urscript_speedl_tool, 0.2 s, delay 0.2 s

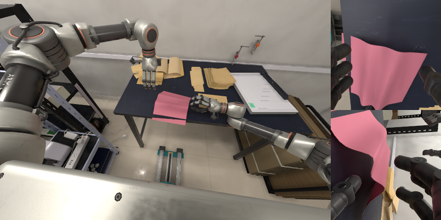R 168 501 437, -95 12 28, -11 -99 3, 62, tips 0 -41 145, 23 19 147, 0 39 146, -23 19 147. L -74 389 509, 0 100 0, 13 0 99, 85, tips 0 52 145, 23 -50 147, 0 -50 146, -23 -50 147. Camera 1319, 0 79 62, 100 0 0

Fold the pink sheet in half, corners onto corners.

speedl(in_tool([0.003, 0.018, 0.157, 0.00, 0.00, 0.00]), a=5) # right
rq_move(130) # right
set_thumb([0.000, 0.000, 0.000]) # right
set_index([0.000, 0.000, 0.000]) # right
set_middle([0.000, 0.000, 0.000]) # right
set_ring([0.000, 0.000, 0.000]) # right
speedl(in_tool([0.000, 0.000, 0.000, 0.00, 0.00, 0.00]), a=5) # left
rq_move(83) # left
set_thumb([0.000, 0.000, 0.000]) # left
set_index([0.000, 0.000, 0.000]) # left
set_middle([0.000, 0.000, 0.000]) # left
set_ring([0.000, 0.000, 0.000]) # left
